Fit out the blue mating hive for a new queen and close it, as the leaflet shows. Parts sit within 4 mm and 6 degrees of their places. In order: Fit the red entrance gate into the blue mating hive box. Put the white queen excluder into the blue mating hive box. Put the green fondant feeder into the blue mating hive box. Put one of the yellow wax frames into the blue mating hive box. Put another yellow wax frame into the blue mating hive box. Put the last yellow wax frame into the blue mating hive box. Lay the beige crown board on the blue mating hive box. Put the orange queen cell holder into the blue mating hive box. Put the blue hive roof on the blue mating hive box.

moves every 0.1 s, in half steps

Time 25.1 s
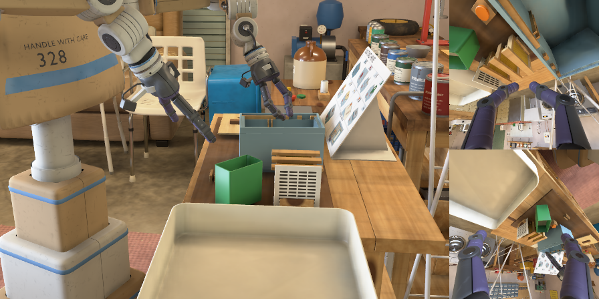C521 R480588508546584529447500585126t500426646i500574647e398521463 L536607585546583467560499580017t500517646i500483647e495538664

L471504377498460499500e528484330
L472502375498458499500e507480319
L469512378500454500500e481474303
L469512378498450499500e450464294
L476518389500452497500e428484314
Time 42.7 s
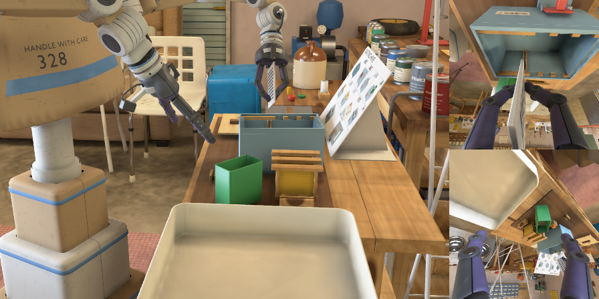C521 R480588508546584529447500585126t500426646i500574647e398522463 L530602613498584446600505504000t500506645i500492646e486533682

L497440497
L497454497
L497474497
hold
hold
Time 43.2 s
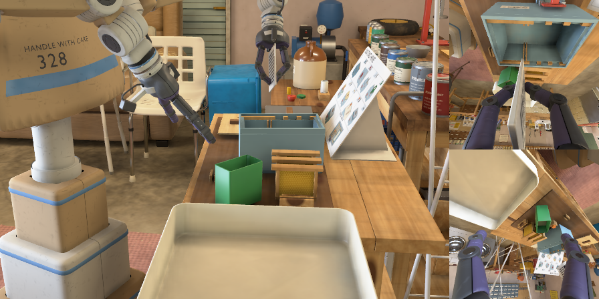C521 R480588508546584529447500585126t500426646i500574647e398522463 L530590613497584446600505504000t500506645i500492646e485530681

hold
hold
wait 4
L496510499507500498500
L495518496513500500500
L495520496513500500500
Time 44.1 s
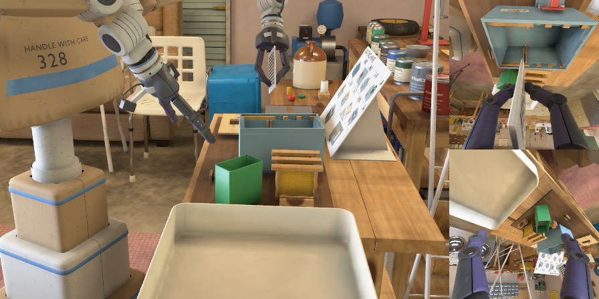C521 R480588508546584529447500585126t500426646i500574647e398522463 L530592613497587450600505504000t500506645i500492646e486529680

L497518497
L496518499
L497518500
L496518499
L496516499
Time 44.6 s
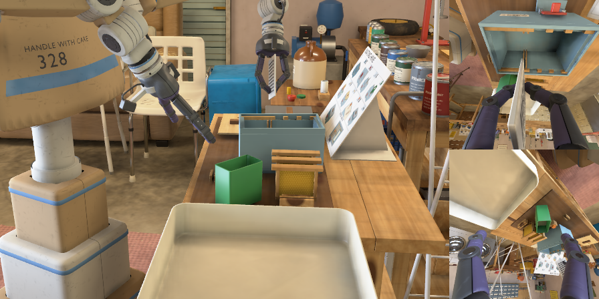C521 R480588508546584529447500585126t500426646i500574647e398522463 L530596613497588452600505504000t500506645i500492646e487530679

hold
hold
hold
hold
L497526500e505498491
L497552500
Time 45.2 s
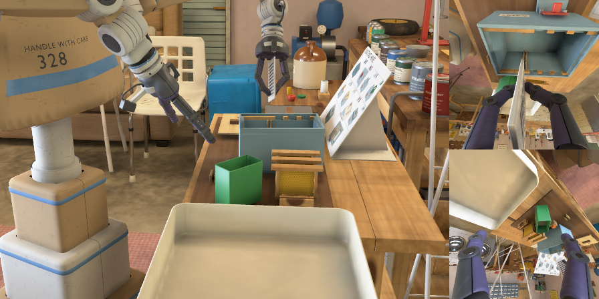C521 R480588508546584529447500585126t500426646i500574647e398522463 L530598613497588452600505504000t500506645i500492646e487531679

L497576500
L497584500
L497576500
L497560500
L496542499
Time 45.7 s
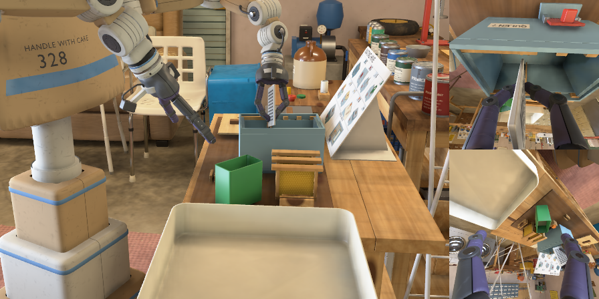C521 R480588508546584529447500585126t500426646i500574647e398522463 L530617613497588453600506504000t500506645i500492646e489538678

L496530499
L496516499
hold
hold
hold
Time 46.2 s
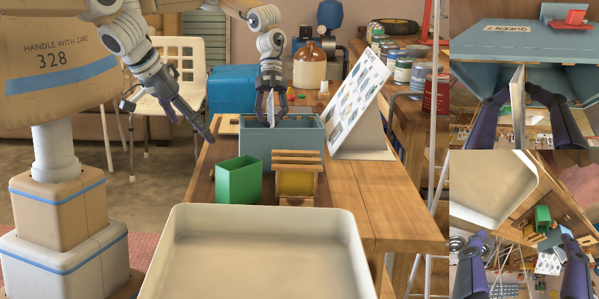C521 R480588508546584529447500585126t500426646i500574647e398522463 L530621612497588452600505504000t500506645i500493646e489539677

L497482503
L496458502
L498438499
L497432497
L496430499
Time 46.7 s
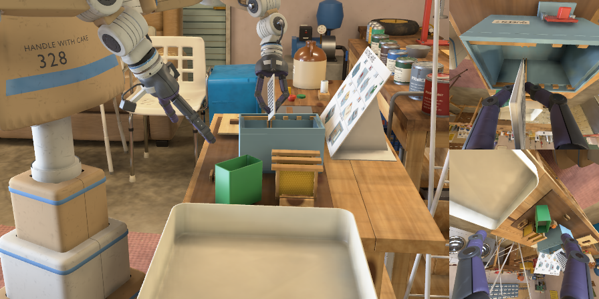C521 R480588508546584529447500585126t500426646i500574647e398522463 L530609613498588452600505504000t500506646i500492646e488535679

L496430499
L497430497
L497432497503500500500e501460483
L497440497
L497454497504500501500
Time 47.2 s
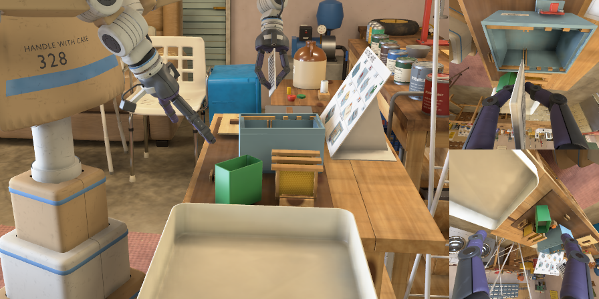C521 R480588508546584529447500585126t500426646i500574647e398522463 L530592613498588453600504504000t500506646i500492646e487528679

L497474497
hold
hold
hold
hold
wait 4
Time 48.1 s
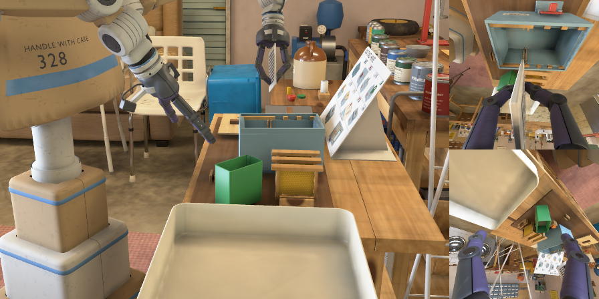C521 R480588508546584529447500585126t500426646i500574647e398522463 L530590613497589454600505504000t500506646i500492646e487526677

L497500497511500499500
L497500497522500498500
L497498495527500498500
L495500496523500500500
L496500499514500501500
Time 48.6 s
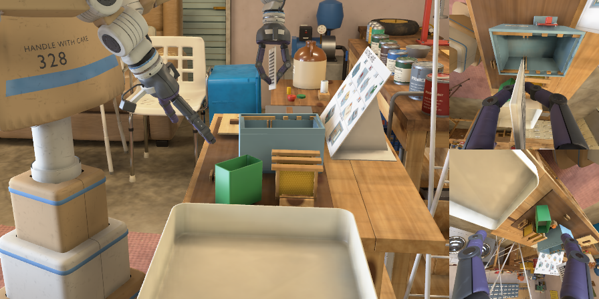C521 R480588507546584529447500585126t500426646i500574647e398522463 L530590612498595470600504505000t500506646i500492646e490521669

L497500500506500499500
hold
L496502499
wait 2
L496500499
hold
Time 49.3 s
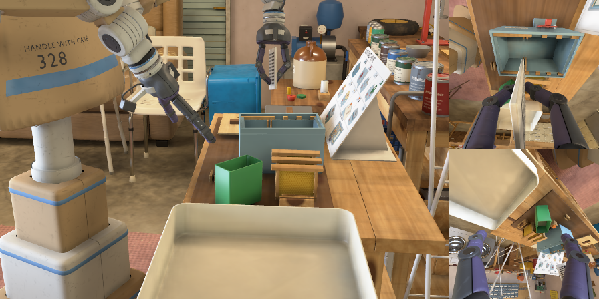C521 R480588508546584529447500585126t500426646i500574647e398522463 L530590612498596471600504505000t500506646i500492646e490520668

hold
L496516499497498497500
L494530498494496498500
L496532499
L497526500
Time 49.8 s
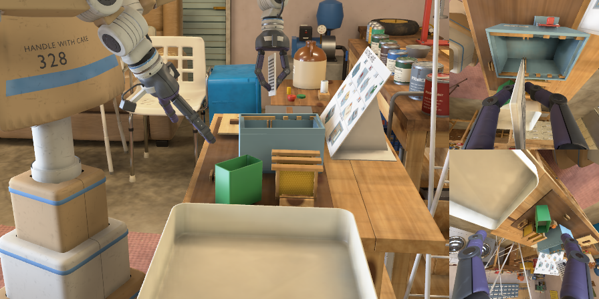C521 R480588508546584529447500585126t500426646i500574647e398522463 L530595612499595469600503507000t500506646i500492646e490524670

L497524500
L496520499
L496512499
hold
hold
hold
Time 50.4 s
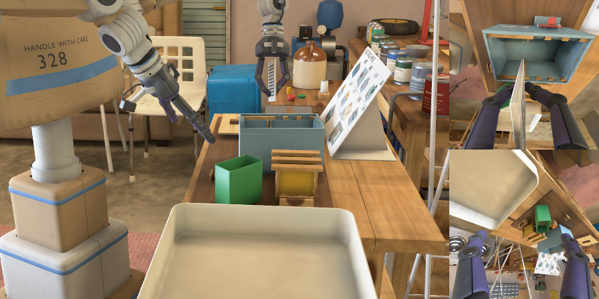C521 R480588508546584529447500585126t500426646i500574647e398522463 L530598612499595469600503507000t500506646i500492646e490526671

L496514502511502499500
L497528503521506499500
L497538503528510500500
L496540505531510499500
L498540506530508498500
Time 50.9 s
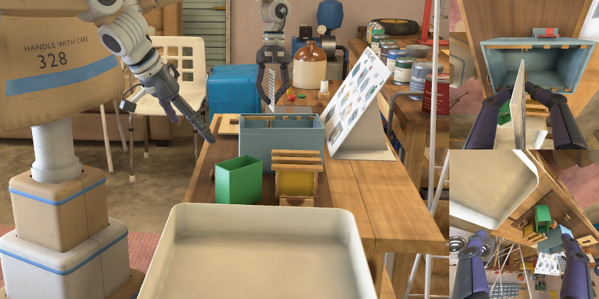C521 R480588508546584529447500585126t500426646i500574647e398522463 L530604613498599483600503502000t500506646i500492646e494524661

L498540506525506497500
L496538505514504498500
L496534502506502499500
L496520499
L496508499501500498500
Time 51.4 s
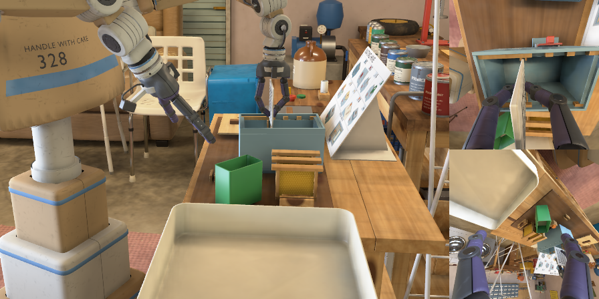C521 R480588508546584529447500585126t500426646i500574647e398522463 L530613615498600498600502498000t500506646i500492646e496527654

hold
L497500500
hold
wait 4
L496508502e501496493
L496516502e502500491
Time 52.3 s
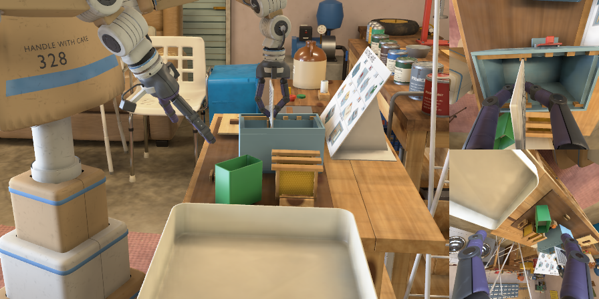C521 R480588508546584529447500585126t500426646i500574647e398522463 L530614615498600498600502498000t500506646i500492646e496527654

L497520500
L497520500
L496512499
L496504499
hold
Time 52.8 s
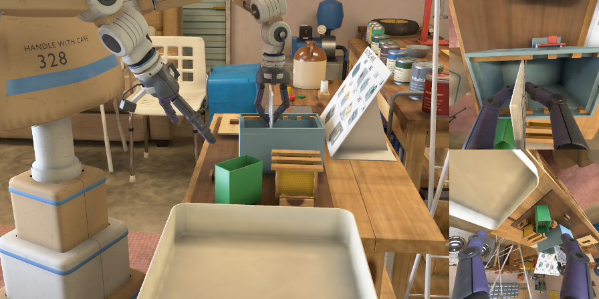C521 R480588508546584529447500585126t500426646i500574647e398522463 L530618615499600498600501498000t500506646i500492646e497528653

hold
hold
hold
L496500502
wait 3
L497516500497500500500
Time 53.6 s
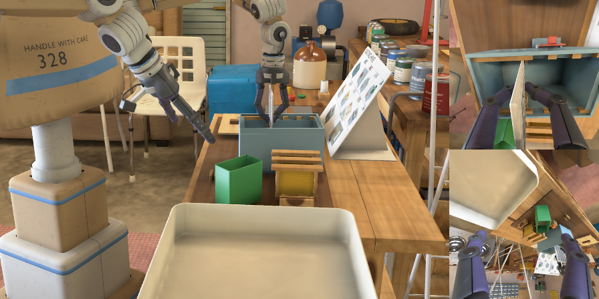C521 R480588508546584529447500585126t500426646i500574647e398522463 L530618615499600498600501498000t500506646i500492646e497528654

L497532500
L497544500497500500500
L497548500
L497552500e507538495
L497554500e506538489
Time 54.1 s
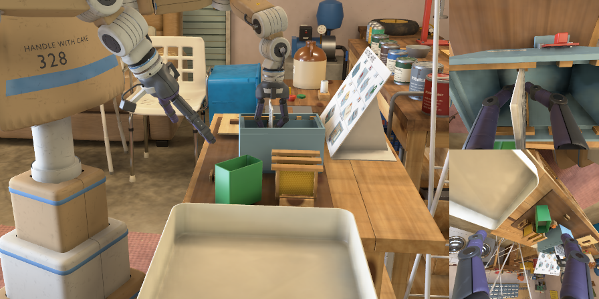C521 R480588508546584529447500585126t500426646i500574647e398522463 L530629615498600496600502498000t500506646i500492646e498535653

L497556500
L497552500498500499500
L497542500
L497528500
L496520499
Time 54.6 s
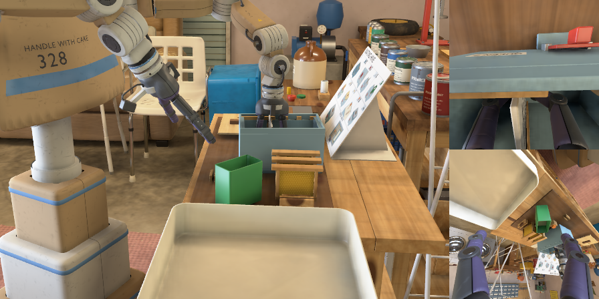C521 R480588508546584529447500585126t500426646i500574647e398522463 L530640615498600496600502498000t500506646i500492646e499542652

L496516499
L497510500
L498504499
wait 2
Lt500488494i500518491
Lt500496498i500506497
Lt500501500i500499500
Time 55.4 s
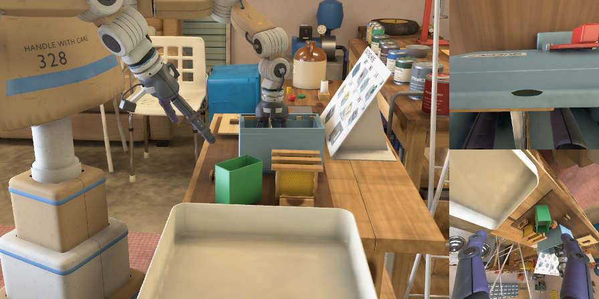C521 R480588508546584529447500585126t500426646i500574647e398522463 L530642615498600496600502498000t500507646i500491646e499544651

Lt500503500i500497500
Lt500505500i500496500
Lt500513500i500488500
Lt500511500i500491500
Lt500507500
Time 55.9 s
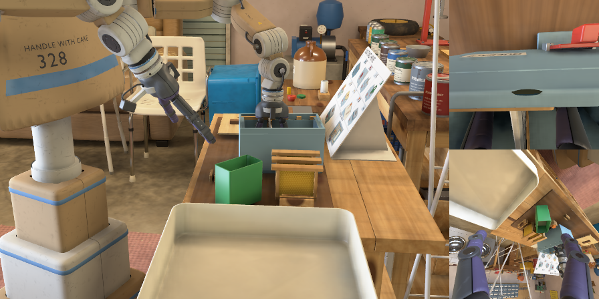C521 R480588508546584529447500585126t500426646i500574647e398522463 L530642615498600496600502498020t500519646i500482646e499544651

hold
hold
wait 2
L497478500t500503500i500497500
L497452500
L497428500
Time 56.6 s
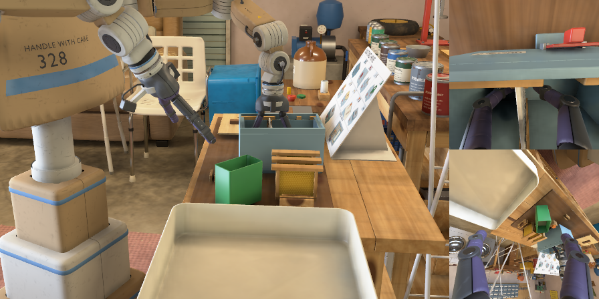C521 R480588508546584529447500585126t500426646i500574647e398522463 L531637615498600495600502498028t500523646i500478646e498541653

L494416501
L496410499
L497410497
L492414491500496500500
L483422476497492500500
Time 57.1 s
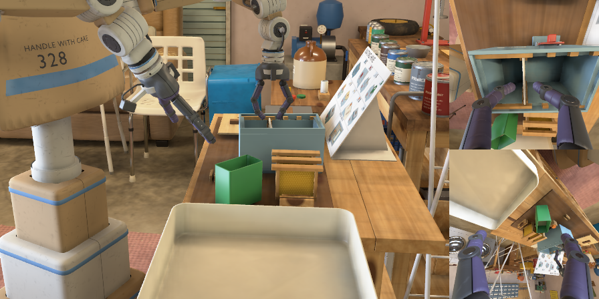C521 R480588508546584529447500585126t500426646i500574647e398522463 L530615614499600495600501499030t500524646i500477646e496530656

L464448446490480497500e494472498
L448478415482470493500e497490500
L439498400478464492500e502504494
L435502392475460493500
L434502391473460492500
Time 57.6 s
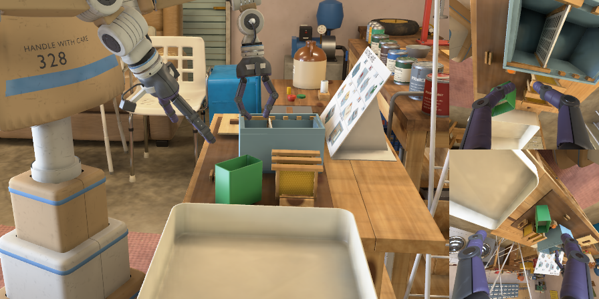C521 R480588508546584529447500585126t500426646i500574647e398522463 L517608591509597480596497529030t500524646i500477646e496528656

L434502388475460490500
L434502391475462490500
L437504393475462493500
L440508398475464493500e503504410
L453514411478468492500e497506408
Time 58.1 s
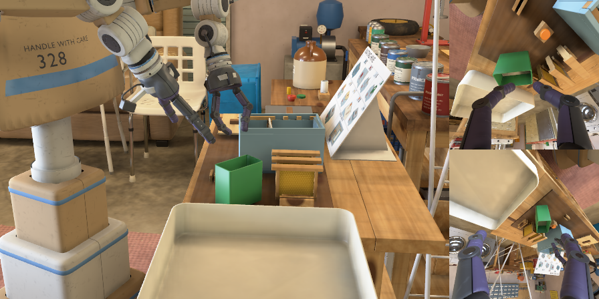C521 R480588507546584529447500585126t500426646i500574647e398522464 L503609563526590466581499558030t500524646i500477646e498530638

L472524436485478496500e495510429
L492528465e497516462
L500520487e500514484
hold
hold
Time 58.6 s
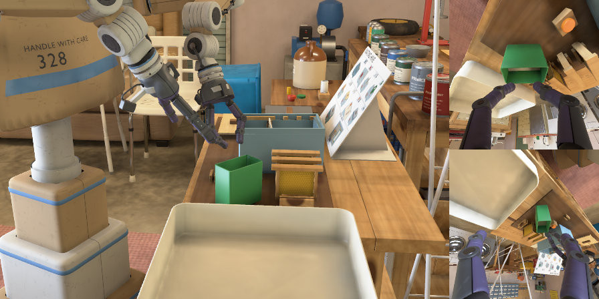C521 R480588508546584529447500585126t500426646i500574647e398522463 L501613556530588464577500564030t500524646i500477646e498533628

hold
hold
hold
L500502503
hold
hold
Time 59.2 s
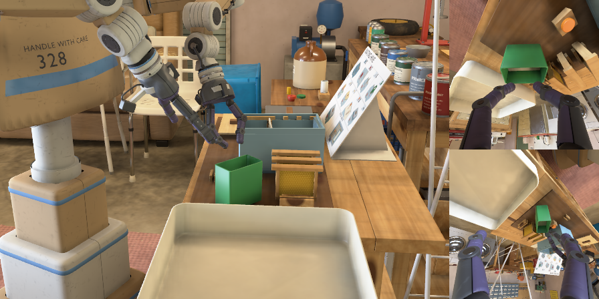C521 R479588507546584529447500585126t500426646i500574647e398522463 L502613556530588464577500564030t500524646i500477646e498533629

hold
Rt500512500i500488500 L501512498t500512500i500488500
L507524495
Rt500510499i500489499 L509532492500502497500i500490500
Rt500507499i500490499 L509532489
Rt500506500i500489500 L508532491t500501500
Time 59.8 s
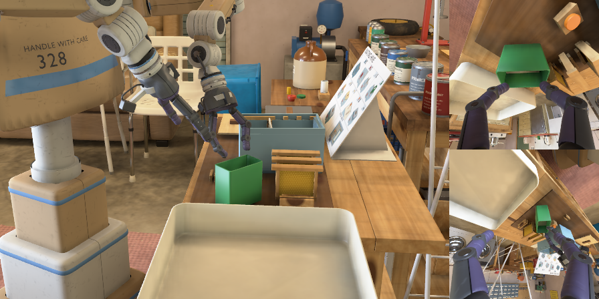C521 R480588507546584529447500585102t500440646i500559647e398522463 L503618555530588464577500563053t500535646i500465647e498537627

Rt500506500i500488500 L509532489
Rt500506500i500488500 L509530489
Rt500507500i500488500 L508526491
Rt500508500i500488500 L504518495
Rt500508500i500488500
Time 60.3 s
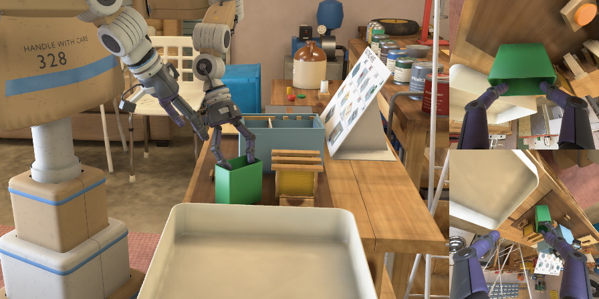C521 R479588507546584529447500585077t500449646i500542647e398522463 L506625552530588464577500563054t500536646i500465646e498542625

Rt500508500i500488500
Rt500508500i500490500
Rt500509500i500495500
Rt500512500i500496500
Rt500512500
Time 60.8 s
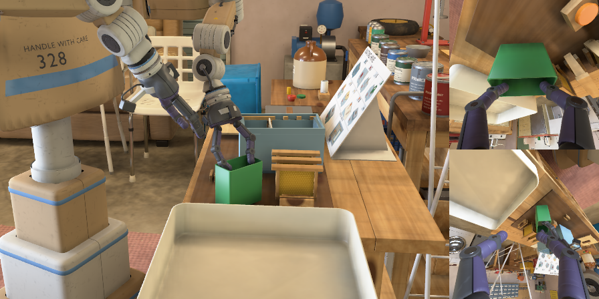C521 R479588507546584529447500585047t500465646i500528647e398522463 L506625552530588463577500563054t500536646i500465646e498542625

Rt500502500i500493499
Rt500508498i500484496
Rt500504499i500495499 Lt500506500i500494500
Rt500503500i500505501 Lt500512500i500488500
Rt500499501
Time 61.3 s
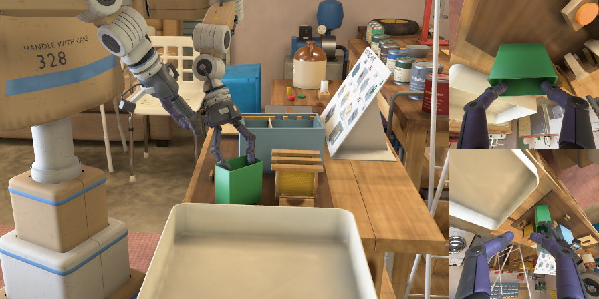C521 R479588507546584529447500585029t500474645i500520645e398522463 L506625552530588463577500563058t500538646i500463647e498542625

Lt500512500i500488500
Lt500513500i500486500
Lt500515500i500484500
Ri500501500 Lt500517499i500483499
Lt500518499i500481499
Lt500520499i500479499
Lt500520499i500477499
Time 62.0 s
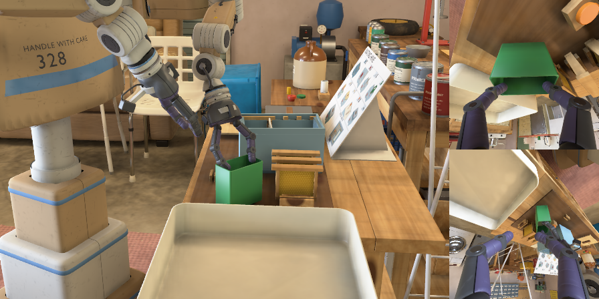C521 R479588507546584529447500585037t500473646i500526646e398522463 L506625552530588463577500563061t500541646i500463647e498542626

Lt500521498i500475498
Lt500522498i500473498
Lt500522498i500471497
Lt500523498i500470497
Lt500524498i500468496
Lt500525498i500467496
Lt500526497i500465495
Lt500527497i500463495
Lt500527496i500462494
Lt500528496i500460493
Lt500529496i500459493
Lt500530495i500457492
Lt500531495i500456491
Li500455491
Lt500532495i500453490
Li500452489
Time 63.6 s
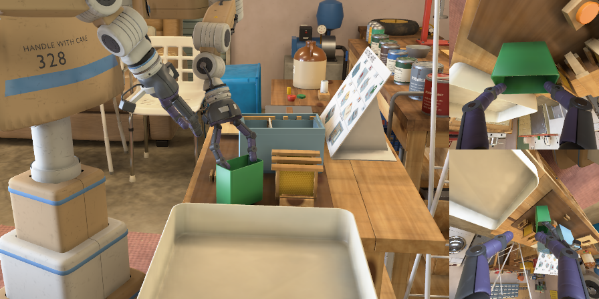C521 R479588507546584529447500585037t500473646i500526646e398522464 L506624552530588463577501563066t500543646i500460646e498542626

Lt500533494i500451488
Li500451488
Li500450487
Lt500534494
L497506503
L497488503t500535493
L498464506
L500432510501492498500t500535493
L501414521500482500500t500536493e493434502
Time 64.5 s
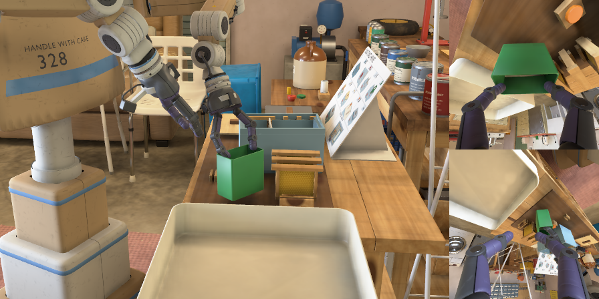C521 R480588507546584529447500585037t500473646i500526646e398522463 L506615553531588465575500566067t500543645i500460646e498537626

L503402531500472500500e488420506
L506394541500466500500e478400508
L510394554500460500500e468386515
L513406570500458500500t500537493e460388527
L517430588500458500500e462410544
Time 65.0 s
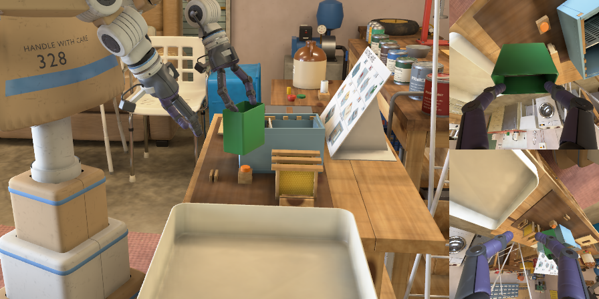C521 R479588507546584529447500585037t500473646i500526646e398522463 L509591567541588475551500586067t500543645i500460646e492513631

L521448604502458501500e470432560
L524470614502462501500e477456571
L526484618502466501500t500538492e480470576
L523496618501470498500e486490581
L522498613501472498500e489504581
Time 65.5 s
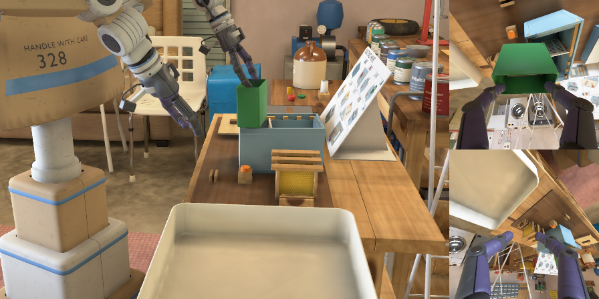C521 R480588508546584529447500585037t500473646i500526646e398522463 L515586593546588487526501597067t500544645i500460646e487503650

L521498604500468500500
L517500588502464501500
L509508559503472500500
L505516532501484498500
L500512513t500538492
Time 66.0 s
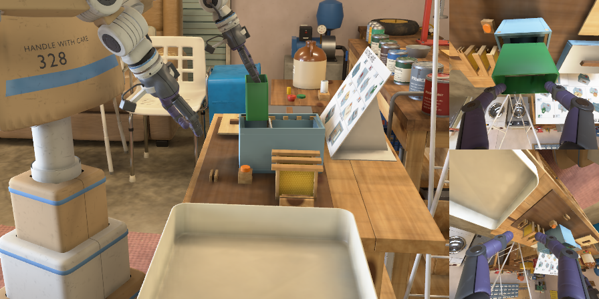C521 R480588508546584529447500585037t500473646i500526646e398522463 L519587613547588499502500600067t500544645i500460646e486507662

hold
hold
L496500499
Lt500539492
hold
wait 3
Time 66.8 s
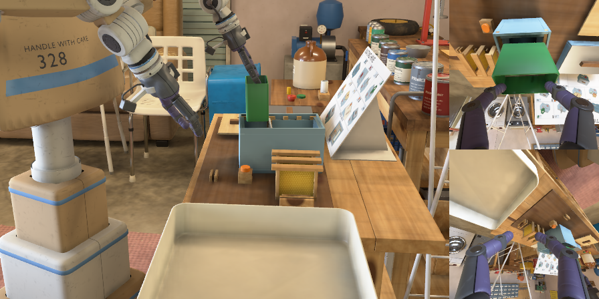C521 R480588508546584529447500585037t500473646i500526646e398522464 L519588613548588499502500600067t500544645i500461646e486507662

L497518495503498503500
L498544490503496505500
L498570490
L498584496t500539492e527536470
L497592500
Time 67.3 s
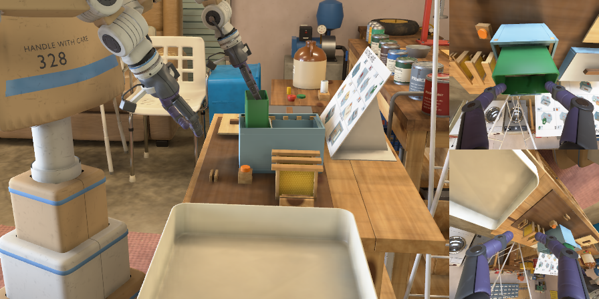C521 R480588508546584529447500585037t500473646i500526646e398522464 L519601612545589501500499600067t500544645i500461646e491513656

L496590502
L494574501i500449488
L494556501
L496538499e511534493
L496528499e508530499
